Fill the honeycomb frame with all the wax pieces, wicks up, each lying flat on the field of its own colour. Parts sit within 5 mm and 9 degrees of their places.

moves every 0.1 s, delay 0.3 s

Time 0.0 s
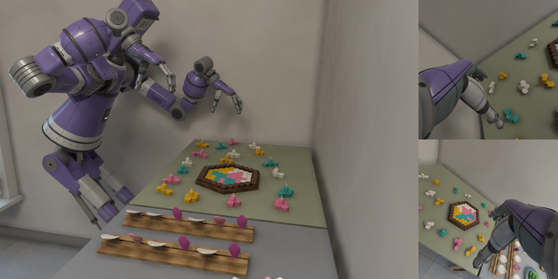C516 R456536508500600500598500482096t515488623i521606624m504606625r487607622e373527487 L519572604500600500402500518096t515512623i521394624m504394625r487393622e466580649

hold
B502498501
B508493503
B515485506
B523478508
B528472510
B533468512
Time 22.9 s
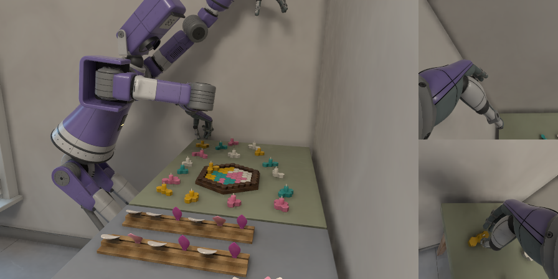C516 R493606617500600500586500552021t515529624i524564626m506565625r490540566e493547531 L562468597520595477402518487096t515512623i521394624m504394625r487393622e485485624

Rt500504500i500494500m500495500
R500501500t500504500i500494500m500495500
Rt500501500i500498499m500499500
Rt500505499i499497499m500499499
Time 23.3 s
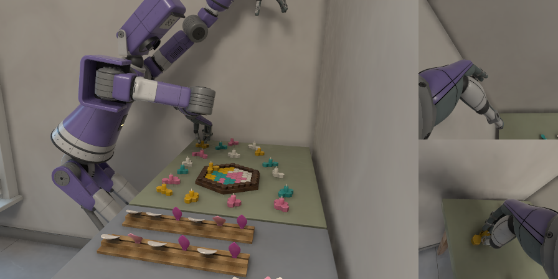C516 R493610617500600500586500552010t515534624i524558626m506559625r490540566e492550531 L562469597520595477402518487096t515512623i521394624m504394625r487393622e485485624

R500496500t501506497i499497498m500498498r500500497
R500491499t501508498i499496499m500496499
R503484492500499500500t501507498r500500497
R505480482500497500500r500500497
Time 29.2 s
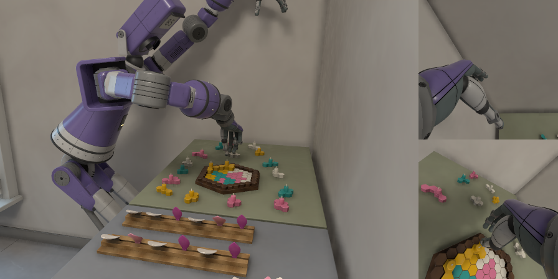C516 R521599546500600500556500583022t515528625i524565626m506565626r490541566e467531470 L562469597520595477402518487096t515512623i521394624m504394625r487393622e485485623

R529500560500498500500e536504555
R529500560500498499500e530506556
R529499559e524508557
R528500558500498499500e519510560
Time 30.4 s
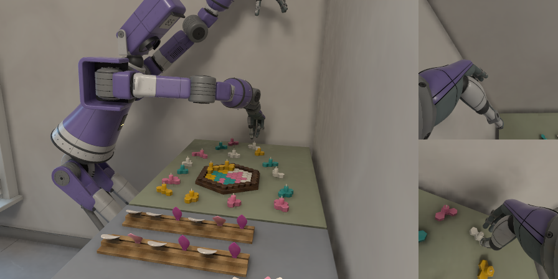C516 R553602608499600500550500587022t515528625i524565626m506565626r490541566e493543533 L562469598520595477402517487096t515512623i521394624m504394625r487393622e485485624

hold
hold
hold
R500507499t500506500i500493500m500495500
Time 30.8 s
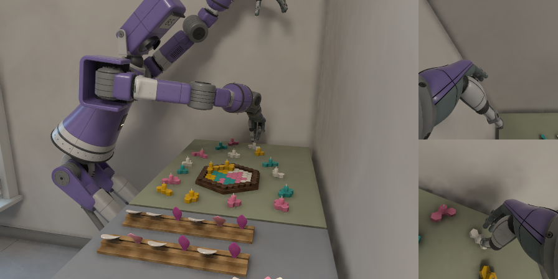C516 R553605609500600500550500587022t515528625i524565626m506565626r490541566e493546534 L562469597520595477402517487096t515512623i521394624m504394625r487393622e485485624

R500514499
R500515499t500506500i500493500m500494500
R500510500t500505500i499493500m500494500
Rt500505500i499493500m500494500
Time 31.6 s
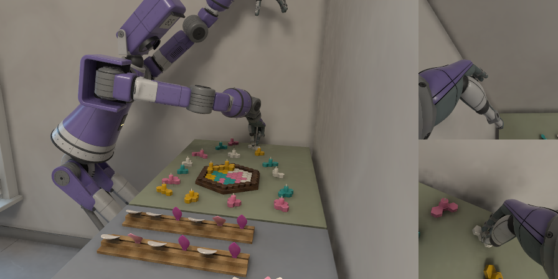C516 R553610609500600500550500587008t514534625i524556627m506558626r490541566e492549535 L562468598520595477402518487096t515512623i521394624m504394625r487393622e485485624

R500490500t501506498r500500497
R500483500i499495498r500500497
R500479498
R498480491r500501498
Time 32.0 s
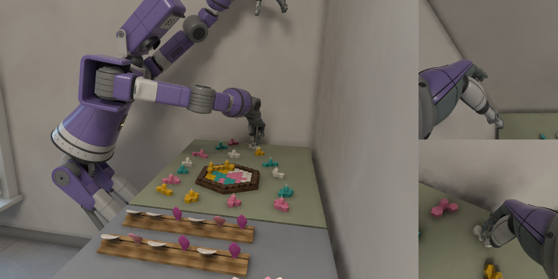C516 R553609609500600500550500587007t515535624i524557626m506558625r490541563e492549535 L562469597520595477402517487096t515512623i521394624m504394625r487393622e485485624

R496482482
R494486471500499500500e501488465
R491491462e499490458
R489497452500499501500e494495451
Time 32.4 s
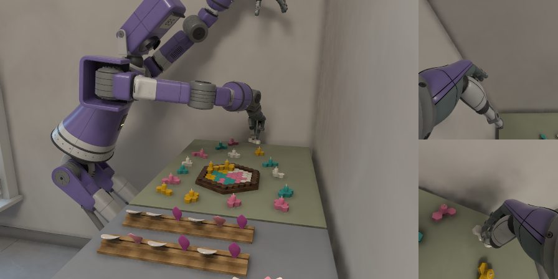C516 R553601606500600500550500587007t515535624i524556626m506558625r490541560e493544529 L562469598520595477402517487096t515512623i521394624m504394625r487393622e485485624

R487499444500498501500e489498446
R486502441e484500445
R486503441500498501500e481503449
R486503440e477502450
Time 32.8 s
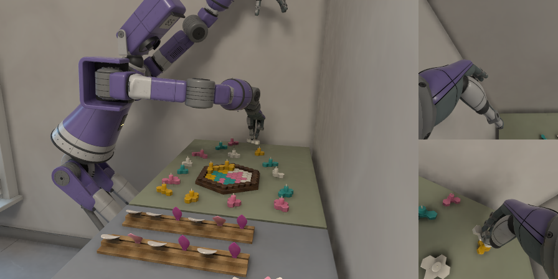C516 R548598586501600500548500588007t515535624i524556626m506558625r490542560e491541508 L562469598520595477402518487096t515512623i521394624m504394625r487393622e485485624

R486503442500498500500e475502455
R486504440e472503457
R487505441500498501500e471504462
R487506445e472504468
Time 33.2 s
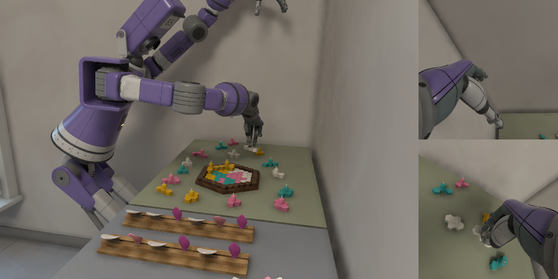C516 R542599562501600500546499589007t515535624i524556626m506558625r490542560e481542487 L562469597520595477402518487096t515512623i521394624m504394625r487393622e485485624

R488505448e473503472
R490503455499499500500
R491503465
R494502476
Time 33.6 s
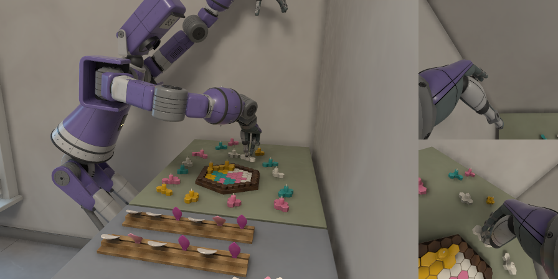C516 R537601541500600500545499589007t515535624i524556626m506558625r490542560e471543475 L562469597520595477402518487096t515512623i521394624m504394625r487393622e485485624

R497502485500499501500
R499502493
hold
R500500500
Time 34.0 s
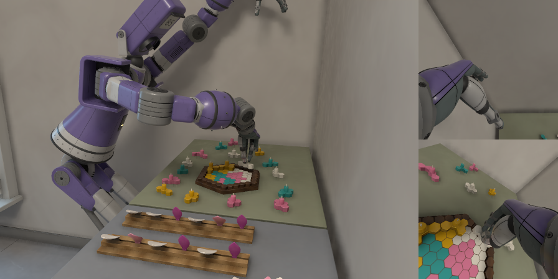C516 R533602527500600500543500590007t515535624i524556626m506558625r490542560e462544467 L562468597520595477402518487096t515512623i521394624m504394625r487393622e485485624

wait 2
R500501500500500499500
R500502500501499498500
R500504500501499498500
R500505500
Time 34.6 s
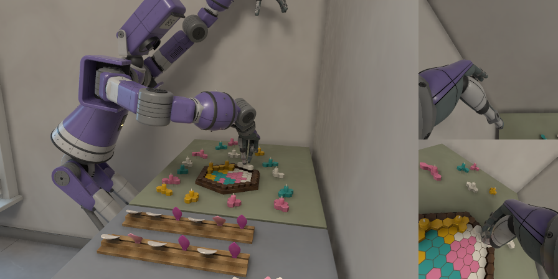C516 R533602526500600500543500590007t515535624i524556626m506558625r490542560e462544467 L562469597520595477402518487096t515512623i521394624m504394625r487393622e485485624

R500506500
R500506500
R501505501
R501505501
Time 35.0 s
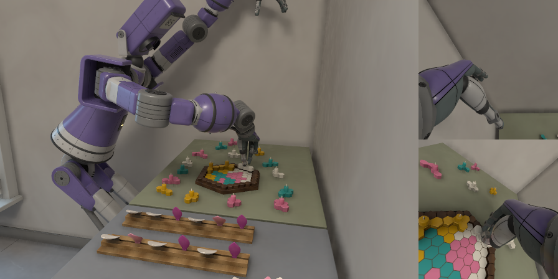C516 R533605526502600501542498591007t515535624i524556626m506558625r490542560e461545467 L562469597520595477402517487096t515512623i521394624m504394625r487393622e485485624

R501504501
R501503500
hold
hold
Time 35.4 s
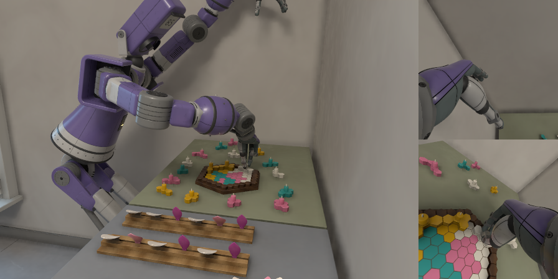C516 R533607527502600501542498591007t515535624i524556626m506558625r490542560e462546467 L562469597520595477402518487096t515512623i521394624m504394625r487393622e485485624

R500501500t501504499i500497499m500498499r500500499
Rt500502500i500499500m500499500
Rt500499500i500501500m500501500r500500501
R500501500r500500501
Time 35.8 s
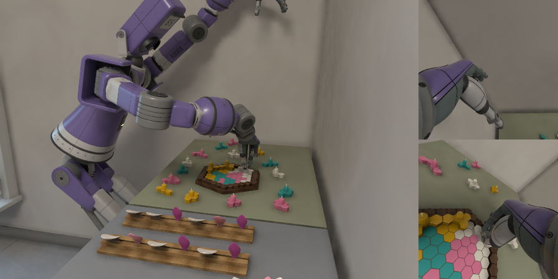C516 R534607527502600501542498591007t515535624i524557626m506558625r490542559e462547467 L562469597520595477402518487096t515512623i521394624m504394625r487393622e485485624

Rt500498500i500502500m500502500
R500500500t500498500i500503500m500503500
R500497500t500496500i500505500m500505500
R500493500t500496500i499507500m500505500r500499503
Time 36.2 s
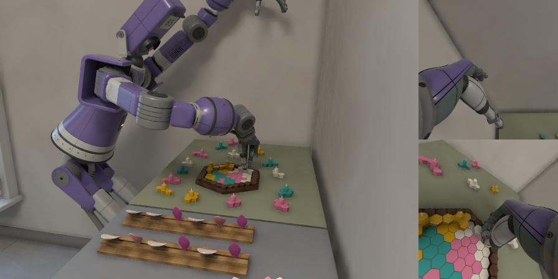C516 R534607527502600501542498591010t515533624i524558626m506559625r490542560e462547467 L562469597520595477402518487096t515512623i521394624m504394625r487393622e485485624

R500489500i499505500r500499504
R500485500r500499504
R500485500r500500503e501489499
R500487502500501501500e502490500
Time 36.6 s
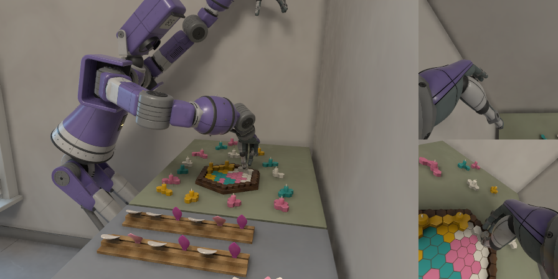C516 R534605527502600501542499591021t515529624i524565626m506565625r490541563e462546467 L562469597520595477402517487096t515512623i521394624m504394625r487393622e485485624

R499490510
R497494521499502501500r500500501
R496498534499504501500
R495500547500505501500
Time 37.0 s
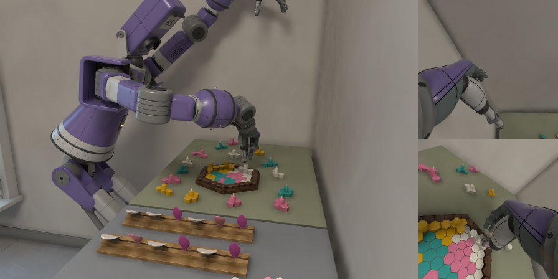C516 R534600527501600501543499590022t515528624i523566626m506565625r490541565e462543467 L562469597520595477402517487096t515512623i521394624m504394625r487393622e485485623

R494500556500506500500
R492500562500506500500e526494526
R491499566500507500500e529494532
R492500563500507500500e527495533
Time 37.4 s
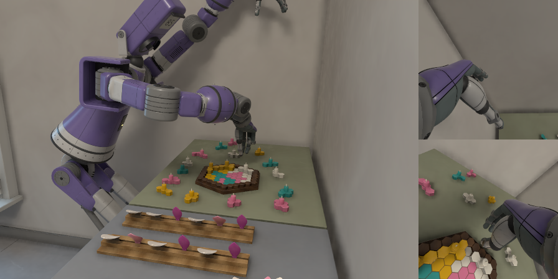C516 R532599546500600500549500587022t515528624i523566626m506565625r490541566e469542473 L562469597520595477402518487096t515512623i521394624m504394625r487393622e485485623

R493505554501506500500e524500533
R495508541501505500500
R496511529501504500500
R498512518
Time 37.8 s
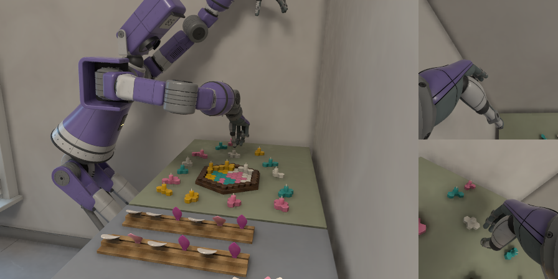C516 R529599572500600499557500582022t515528624i523566626m506565625r490541566e481540486 L562469598520595477402517487096t515512623i521394624m504394625r487393622e485485624

R499511508
R500508503
hold
hold
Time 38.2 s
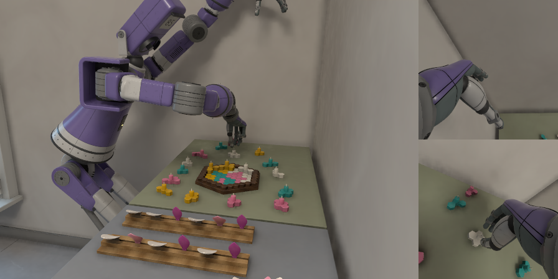C516 R527604581500600500560500580022t515528624i523566626m506565625r490541566e484543493 L562469598520595477402518487096t515512623i521394624m504394625r487393622e485485623

hold
R500508500t500505500i500494500m500495500
R499516500
R499516499t500505500i500493499m500495500
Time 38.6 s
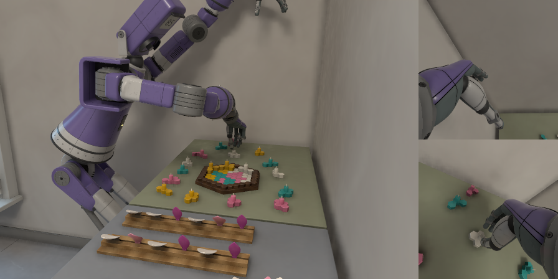C516 R528605581500600500560500580022t515528624i523566626m506565625r490541566e484543493 L562469597520595477402518487096t515512623i521394624m504394625r487393622e485485623

R500509499t500504500i500493499m500495500
R500505500t500504500i500494500m500495500
Rt500499500i500501500m500495500
Rt501504499i500499499m500499499r500500499
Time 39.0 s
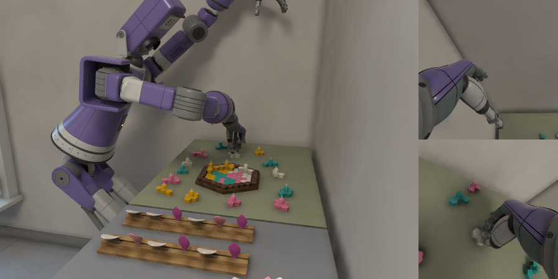C516 R527610581500600500560500580010t515534624i524558625m506559625r490541566e484547493 L562469597520595477402517487096t515512623i521394624m504394625r487393622e485485623

Rt501507498i499498499r500500497
R500497500t501507498i500498499
R500492498499501500500m500498499r500500497
R501485491500503500500t500505499i500497499r500500497
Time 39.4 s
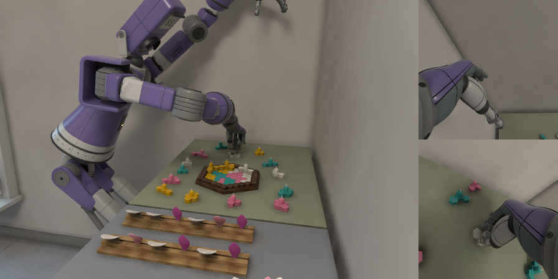C516 R527611581500600500560500580008t515534625i524557625m506558625r490541565e484547494 L562469597520595477402518487096t515512623i521394624m504394625r487393622e485485623

R502481481500506500500t500504499r500501498e493486484
R504478468500510500500e488484477
R505476458500513500500e482485470
R505479448500516500500e475488464
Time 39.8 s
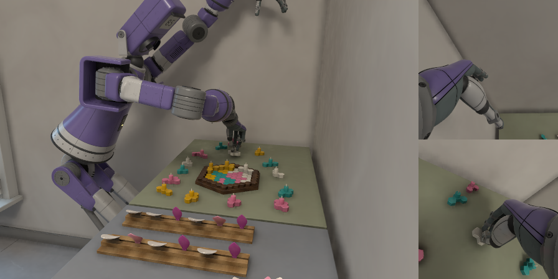C516 R528605577500600500563500578008t515535624i524557625m506558625r490541561e483544490 L562469598520595477402518487096t515512623i521394624m504394625r487393622e485485623

R506483439500519500500e469490461
R507488435500520500500e467493464
R507492434500520500500e467496469
R506497438500519500500e469498474
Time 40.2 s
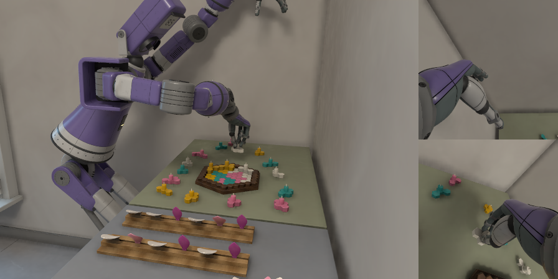C516 R529598560500600500576500564008t515534624i524557625m506558625r490542561e476539480 L562469598520595477402518487096t515512623i521394624m504394625r487393622e485485624

R506499442499518501500e472497478
R505500452499515501500
R504500461500512500500
R503503474500508500500
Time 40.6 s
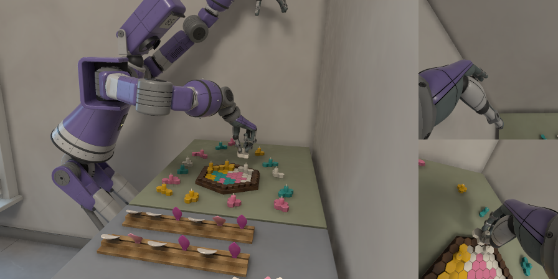C516 R532595530500600500593500538008t515534624i524557625m506558625r490542561e459537465 L562469597520595477402517487096t515512623i521394624m504394625r487393622e485485624

R502506484499505500500
R501507493
R500507498
R500505500
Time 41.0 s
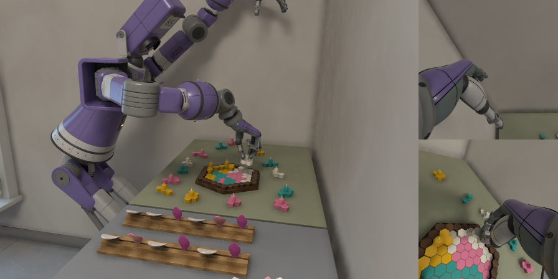C516 R533595518500600500597500525008t515534624i524557625m506558625r490542561e454537461 L562468597520595477402518487096t515512623i521394624m504394625r487393622e485485623

R500504500
hold
R500501500
hold
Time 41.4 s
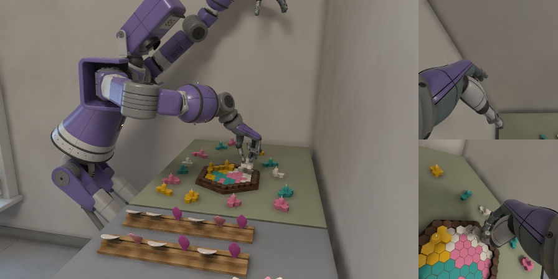C516 R533598517500600500597500525008t515534624i524557625m506558625r490542561e454538461 L562469597520595477402518487096t515512623i521394624m504394625r487393622e485485623

hold
R500501500
R500504500
R500506500501500499500
R500506501
R500506501
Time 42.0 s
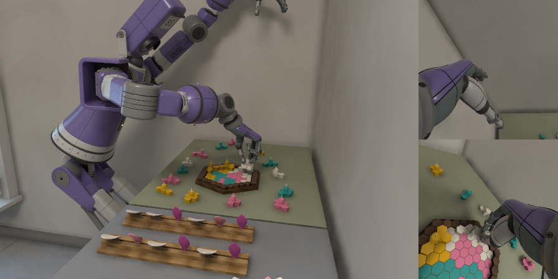C516 R533599517500600499597500525008t515534624i524557625m506558625r490542561e454539461 L562469597520595477402518487096t515512623i521394624m504394625r487393622e485485623

R500506500500499500500
R500506500
R500506500500499499500
R500506500
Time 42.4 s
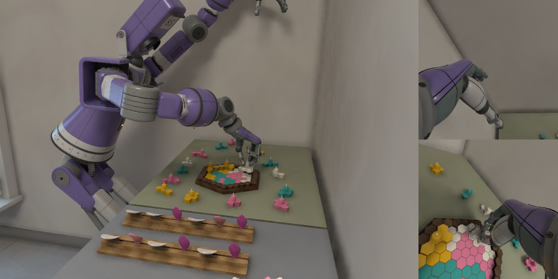C516 R533602517501600500597499525008t515534624i524557625m506558625r490542561e454540461 L562469598520595477402518487096t515512623i521394624m504394625r487393622e485485623

R500506500
R500505500
R500505501
R501505500
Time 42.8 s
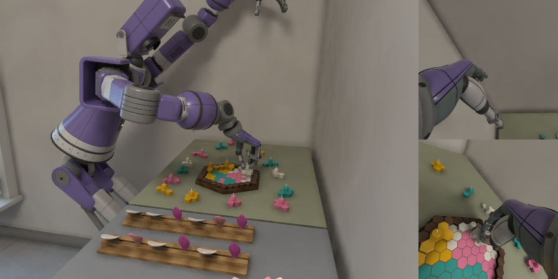C516 R533604517502600500597498526008t515534624i524557625m506558625r490542561e454541461 L562469597520595477402518487096t515512623i521394624m504394625r487393622e485485623

R501505500
R501504501
R501503501
hold
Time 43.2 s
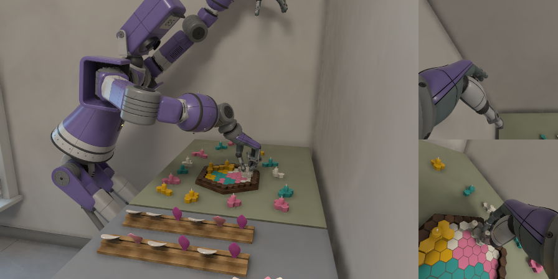C516 R534606517502600500597498526008t515534624i524557625m506558625r490542561e454542462 L562469597520595477402518487096t515512623i521394624m504394625r487393622e485485623

hold
hold
R500501500t501503500i499499500m500499500
Rt500501500i500500501m500499500
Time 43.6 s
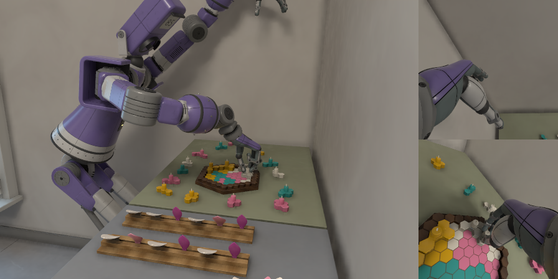C516 R534607517502600500597498526008t515534625i524557625m506558625r490542561e454543462 L562469597520595477402518487096t515512623i521394624m504394625r487393622e485485623

Rt500499500i500501500m500501500
Rt500498500i500502500m500502500
Rt500498500i500503500m500503500
Rt500497500i500503500m500503500
R500497500t500496500i500506500m500505500r500499502
R500493500r500499503e502494501
R500489500m500503500r500499504
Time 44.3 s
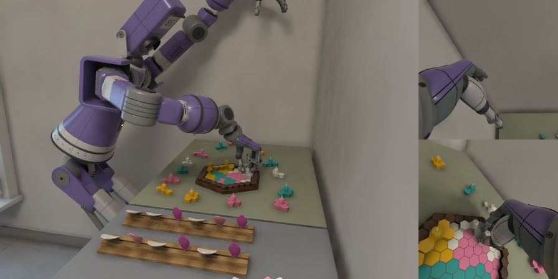C516 R534607517502600500597498526014t515531625i524560626m506561625r490542561e454543462 L562469597520595477402517487096t515512623i521394624m504394625r487393622e485485623

R500487500
R500486500500500501500m500501500
R500487500r500500501
R500491500
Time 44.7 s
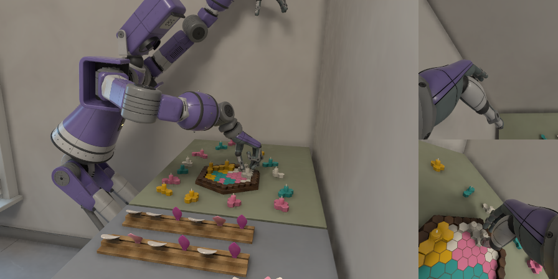C516 R534604517502600500597498526021t515528625i524565626m506565625r490540565e454541462 L562469597520595477402518487096t515512623i521394624m504394625r487393622e485485623

R501495498
R503498492500502501500
R506499484500503501500
R509500473500505500500
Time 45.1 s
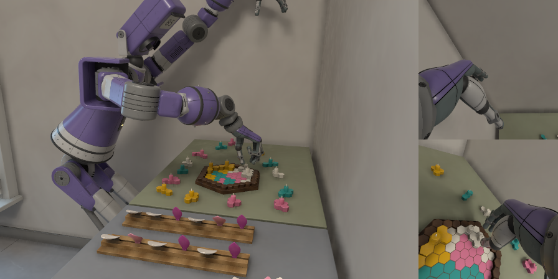C516 R534599517501600500597499526022t515528625i524565626m506565625r490540566e454539461 L562469598520595477402518487096t515512623i521394624m504394625r487393622e485485623

R513500464500506500500
R516500457500508500500
R517500453500509500500e496498498
R518501450500509500500e496496498
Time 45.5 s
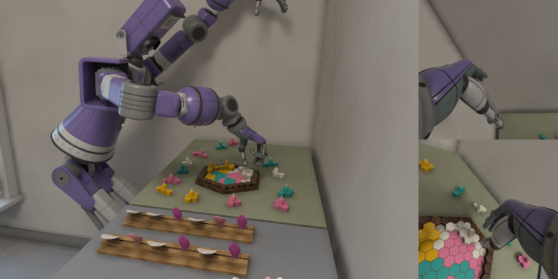C516 R537599507500600500598500520022t515528625i524565626m506565625r490540566e452539460 L562469597520595477402518487096t515512623i521394624m504394625r487393622e485485623

R518500449499509500500
R518500450499509500500
R518500452500508499500
R515504459500507499500
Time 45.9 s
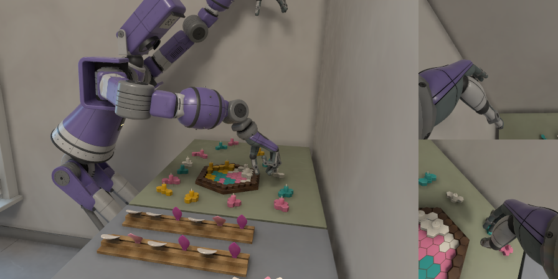C516 R545600486500600500600500507022t515528625i524565626m506565625r490540566e451538460 L562469598520595477402517487096t515512623i521394624m504394625r487393622e485485624

R512507467499506500500
R508511478499504500500
R505512486
R502510493500501500500
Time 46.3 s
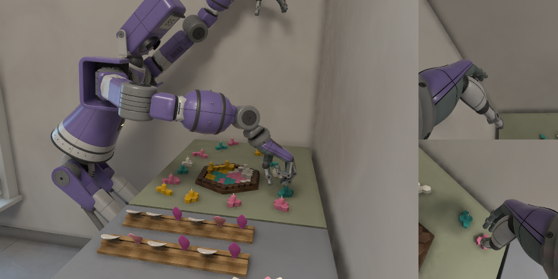C516 R550600470500600501600500497022t515528625i524565626m506565625r490540566e452539461 L562469597520595477402518487096t515512623i521394624m504394625r487393622e485485624

R501506498500501500500
hold
hold
hold
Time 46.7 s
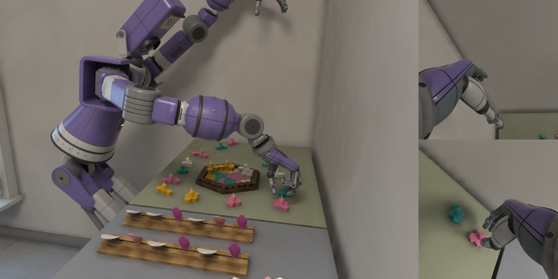C516 R552604465500600500600500494022t515528625i524565626m506565625r490540566e455542462 L562469597520595477402518487096t515512623i521394624m504394625r487393622e485485624

hold
R500507501t500507500i500493500m500495500
R501514501
R501515501t500507500i499493500m500495500e504502503
R500510500t500506500i499493500m500495500
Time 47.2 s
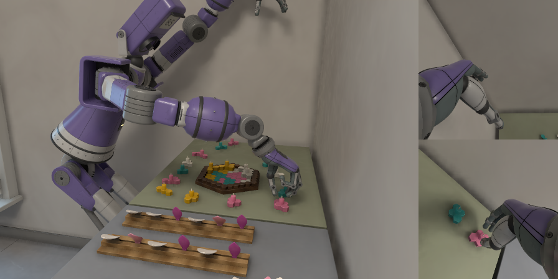C516 R552605465500600500600500494022t515528625i524565626m506565625r490540566e455542462 L562469597520595477402518487096t515512623i521394624m504394625r487393622e485485624

Rt500501500m500495500
Rt501504498i500497498m500499499
Rt501508497i499497498m500498498r500500498
Rt501509497r500500497
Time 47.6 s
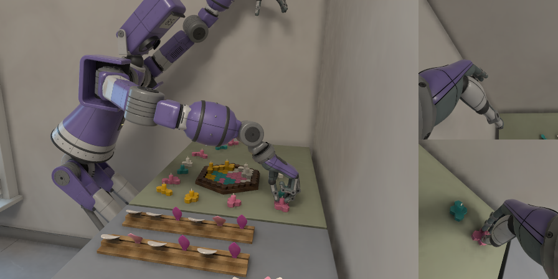C516 R552610465500600500600500494008t515535625i524557627m506559626r490540566e456543463 L562469598520595477402518487096t515512623i521394624m504394625r487393622e485485624

R500497500
R500492501t501507498r500500497
R497485508500504500500
R492481517500510500500r500500497
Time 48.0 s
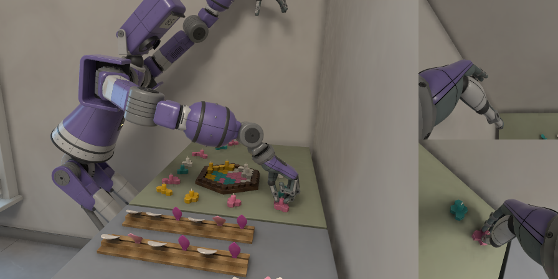C516 R552610465500600500600500494007t515536624i524557626m506559625r490540564e456543463 L562469598520595477402517487096t515512623i521394624m504394625r487393622e485485624

R486478528500516500500
R481477538500520500500
R477480547500526500500r500501499
R474483555500531500500
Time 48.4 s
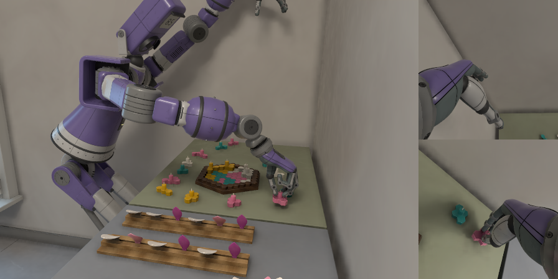C516 R550604470500600500599500485007t515536624i524557626m506560625r490540560e453539461 L562469597520595477402517487096t515512623i521394624m504394625r487393622e485485624

R473488558500533500500e524494514
R472492558500532500500e533496522
R473497555500531501500e537498527
R475499552501528501500
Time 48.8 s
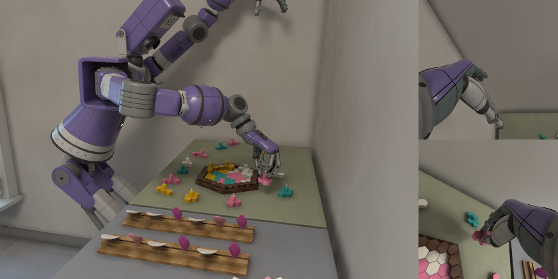C516 R540596490501600500586499448007t515536624i524557626m506559625r490541559e457537463 L562469597520595477402517487096t515512623i521394624m504394625r487393622e485485624

R478501544500524502500
R482502536500520502500e528500529
R488506525500513502500e519495521
R493509516500509501500e514493517
